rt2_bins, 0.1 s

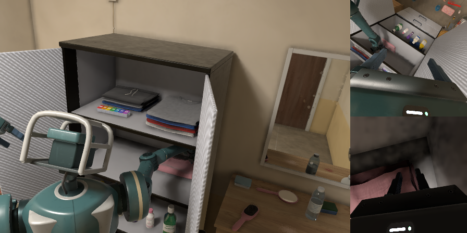R 493 -723 863, 28 -39 -88, -72 -69 7, 36. L 363 187 1213, 11 -62 -78, 61 66 -44, 110. Camera -732 6 1799, 83 -38 -41, -38 -92 8

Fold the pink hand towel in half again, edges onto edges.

0 129 128 126 127 129 128 188 128 128 128 128 128 128 0
